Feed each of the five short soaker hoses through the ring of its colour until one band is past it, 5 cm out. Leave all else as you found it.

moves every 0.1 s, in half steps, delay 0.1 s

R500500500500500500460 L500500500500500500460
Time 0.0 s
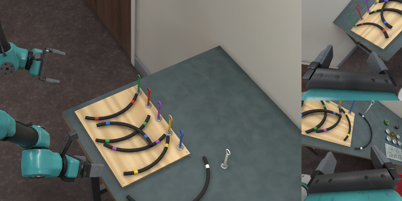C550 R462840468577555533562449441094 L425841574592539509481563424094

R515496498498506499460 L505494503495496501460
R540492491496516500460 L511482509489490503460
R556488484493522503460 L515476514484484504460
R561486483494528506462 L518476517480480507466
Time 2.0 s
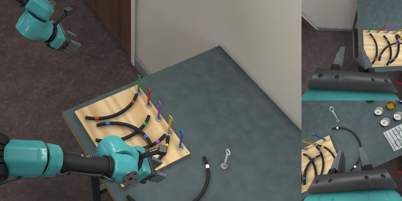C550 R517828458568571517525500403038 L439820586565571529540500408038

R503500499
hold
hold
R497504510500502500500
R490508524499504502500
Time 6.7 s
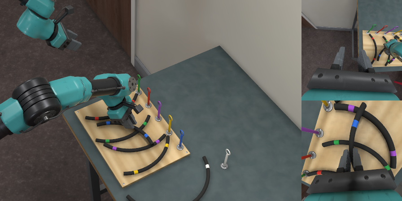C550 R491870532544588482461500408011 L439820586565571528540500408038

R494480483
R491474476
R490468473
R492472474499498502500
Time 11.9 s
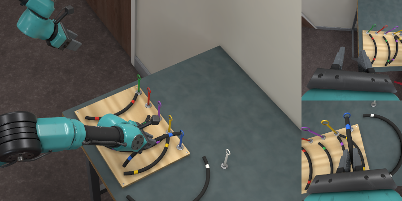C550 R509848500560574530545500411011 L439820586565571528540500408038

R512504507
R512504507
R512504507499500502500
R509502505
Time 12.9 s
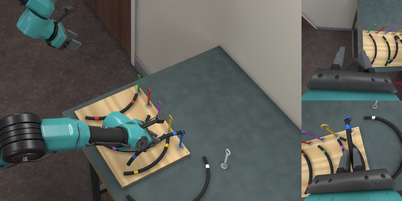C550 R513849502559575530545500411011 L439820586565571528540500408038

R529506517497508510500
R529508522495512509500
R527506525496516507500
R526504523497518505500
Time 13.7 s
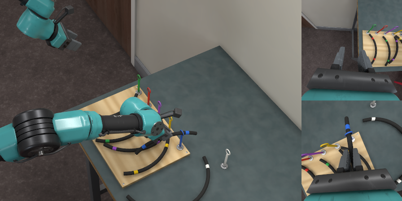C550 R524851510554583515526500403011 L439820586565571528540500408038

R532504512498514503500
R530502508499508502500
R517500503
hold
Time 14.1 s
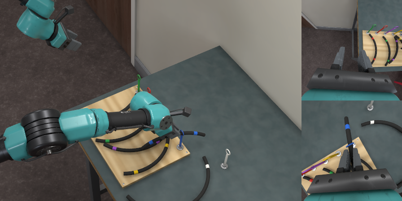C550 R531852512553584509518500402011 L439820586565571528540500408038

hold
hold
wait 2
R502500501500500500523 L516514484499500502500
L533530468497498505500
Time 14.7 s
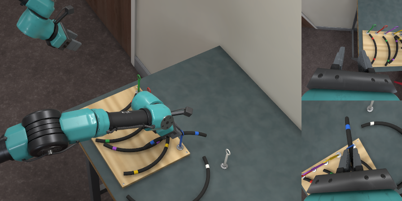C550 R531852512554584509518500402014 L439820586565571528540500408038

L547544453497496510500
R498496499 L552550447497494510500
R493476496 L557556443495494513500
R486452489 L554556444492494514500
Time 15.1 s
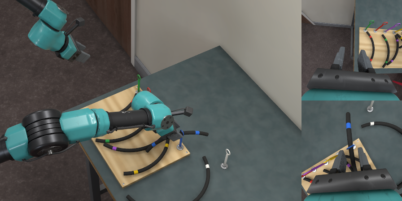C550 R531851512553584509518500402034 L450831576559576528543500410038

R481440465 L555556442492494514500
R479444441501500498504 L558556442492494514500
R480456420501498494500 L558556442492492514500
R481470414502496489500 L555554442493494512500
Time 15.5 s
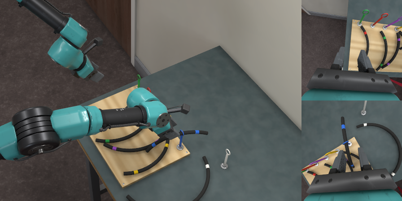C550 R527839503555583510518500402038 L462843563548584526548500412038

R484474406503496488500 L555554442494496510500
R484476409503494488500 L552552447495496509500
R484478409503494488500 L545544455496496507500
R483478408504496489500 L535532465
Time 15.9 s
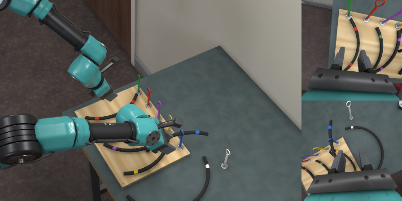C550 R523834483562577514522500402038 L474855551540588524551500414038

R482478410503496490500 L520516482
R484478414503496490500 L506506494500500500500
R486482429501498494500
R491488445500500496500
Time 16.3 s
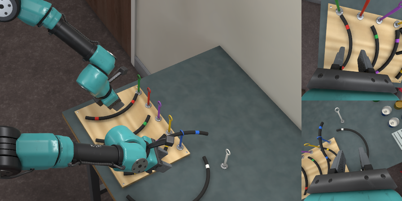C550 R519829464567572517524500403038 L477858547539589524552501414038

R494494471
R497498489
R500500500
hold
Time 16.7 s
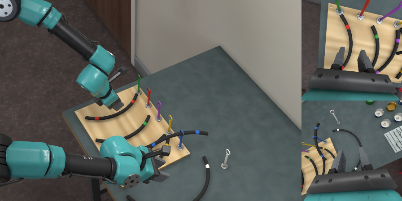C550 R518827458569571517524500403038 L477858547539589524552501414038

L502504501
L505520503
L510540503
L510548503
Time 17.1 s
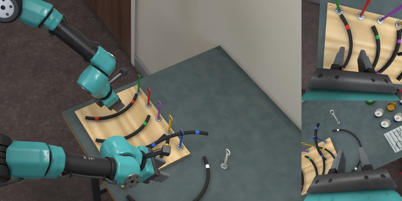C550 R518828458568571517524500403038 L478862548539589524552501414038

L507544504
L503536502500502500500
L502528501
L500522500
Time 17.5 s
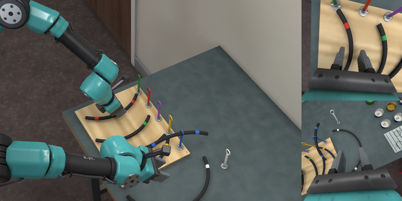C550 R518828458568571517524500403038 L479870548539589524551501414038

L500518500
hold
hold
L500500500500500500462
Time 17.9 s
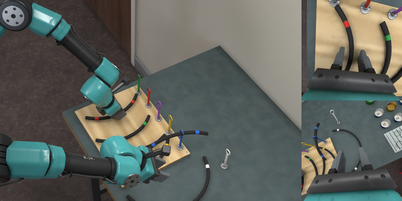C550 R518828458568571517524500403038 L479873548539589524551501414038

hold
hold
hold
hold
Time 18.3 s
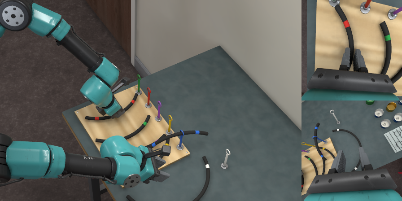C550 R518828458568571517524500403038 L479873548539589524551501414011

hold
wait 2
L497496498
L491492495
L486484489
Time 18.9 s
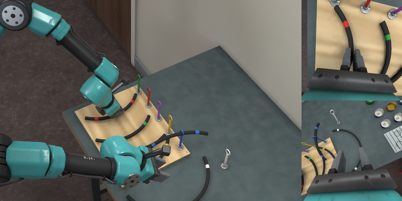C550 R518828458568571517524500403038 L478872548539589524551501414011

L479478485
L473472484
L473472484
L478472487
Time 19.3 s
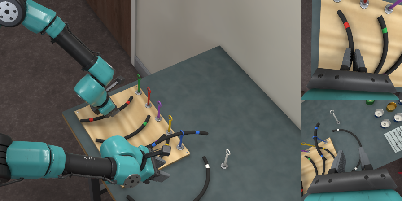C550 R518828458568571517524500403038 L473866545540589524551500414011

L485476491
L493478496
L498480496
L499476497502500497500
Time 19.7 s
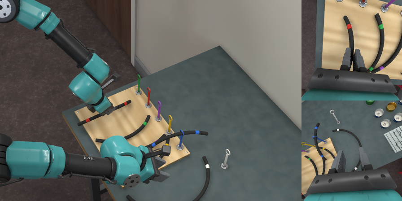C550 R518828458568571517524500403038 L471861543539589524551501414011

L502470497504498493500
L505464496507498488500
L509460493510498483500
L514458497512498479500
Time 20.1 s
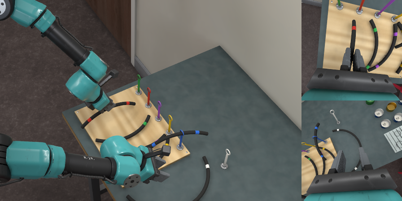C550 R518828458568571517524500403038 L472854542547584529552500415011

L518460497511498481500
L522466499509500485500
L522478502506500490500
L519488504504498493500
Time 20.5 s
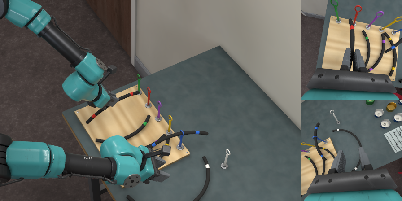C550 R518828458568571517524500403038 L476847542556575534552500415011

L512496503
L506498501
hold
hold
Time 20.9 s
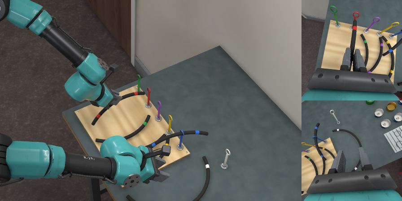C550 R518828458568571517524500403038 L478846542557574535553500415011

hold
hold
hold
hold
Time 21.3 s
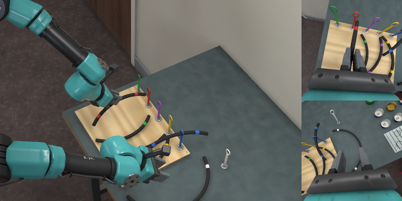C550 R518828458568571517524500403038 L478846542557574535553500415011

hold
hold
hold
hold
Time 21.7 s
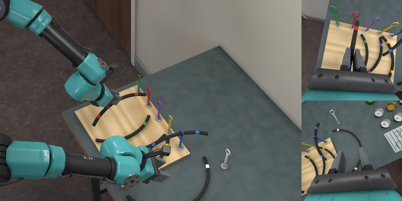C550 R518828458568571517524500403038 L478846542557574535553500415011

hold
hold
hold
hold
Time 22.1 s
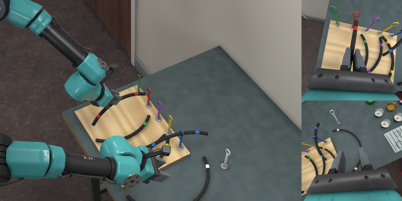C550 R518828458568571517524500403038 L478846542557574535553500415011

hold
hold
hold
L503498502
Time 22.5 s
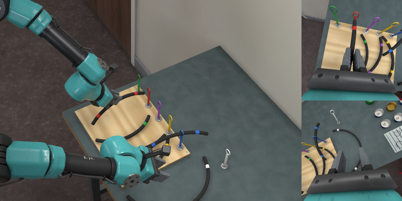C550 R518828458568571517524500403038 L478846542557574535553500415011

L505496503
L505496503
L505496503
L507496504
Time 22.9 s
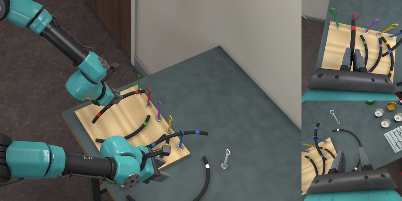C550 R518828458568571517524500403038 L479845543557574535553500415011

L507498504
L505500503
L507498504
L507498504
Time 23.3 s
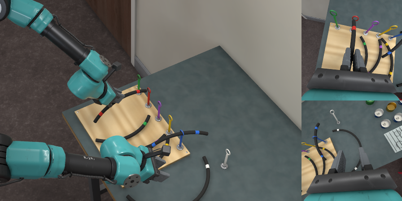C550 R518828458568571517524500403038 L481845544557574535553500415011

L507502504
L509502505
L512502507
L514506508
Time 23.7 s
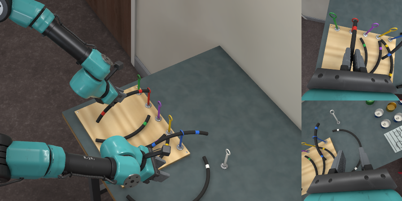C550 R518828458568571517524500403038 L483845545557574535553500415011

L512510507
L507506504
hold
hold
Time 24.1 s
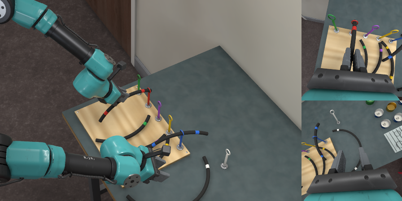C550 R518828458568571517524500403038 L484846546557574535553500415011

hold
L509508508
L520516517
L532520524
L538518525
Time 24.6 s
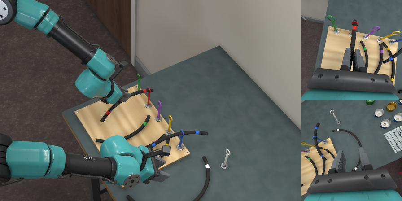C550 R518828458568571517524500403038 L487849549557574535553500415011

L541518525
L544514528
L544510528
L542504527
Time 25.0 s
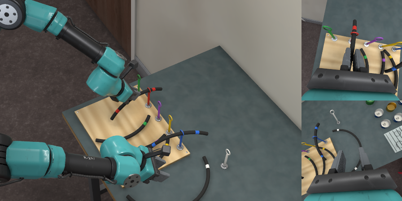C550 R518828458568571517524500403038 L497852554557575535553500415011

L536500522
L529498517
L514500511
L504500505
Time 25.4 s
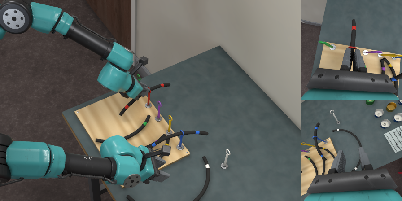C550 R518828458568571517524500403038 L504852559557575535553500415011

hold
hold
hold
hold
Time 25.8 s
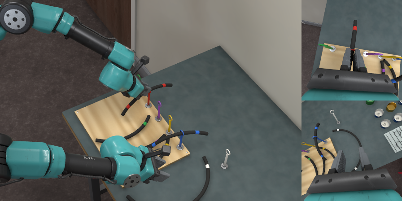C550 R518828458568571517524500403038 L504852559557574535553500415011

hold
hold
hold
hold
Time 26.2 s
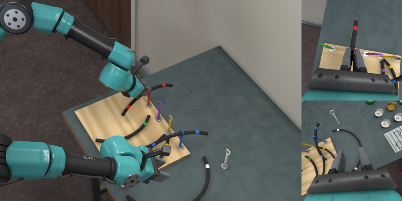C550 R518828458568571517524500403038 L504852559557574535553500415011

hold
L500500500500500500523
hold
hold
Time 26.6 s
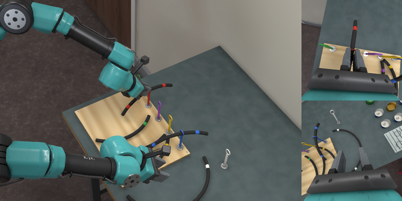C550 R518828458568571517524500403038 L504852559557574535553500415019

hold
hold
hold
L499494497
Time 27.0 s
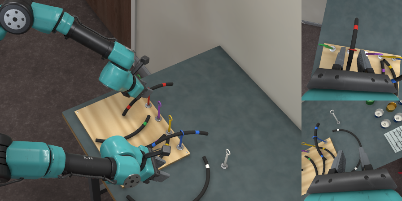C550 R518828458568571517524500403038 L504852559557574535553500415034

L492472490
L483456478
L472468449498502503500
L468498421495502509504
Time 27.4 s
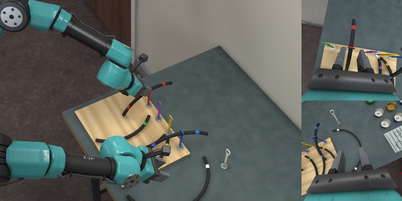C550 R518828458568571517524500403038 L501846555557575535553500415034

L468524409491502515500
L468540409490504520500
L468544409488504521500
L471542413489504519500
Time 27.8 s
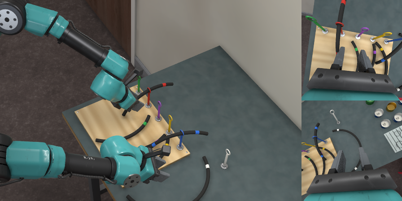C550 R518828458568571517524500403038 L494852536548583529551501414038

L475536429492504514500
L482526448496502507500
L490514473
hold
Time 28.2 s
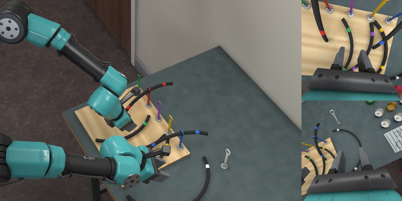C550 R518828458568571517524500403038 L489858522541588524549501413038

hold
hold
L507520504
L510540506499500502500
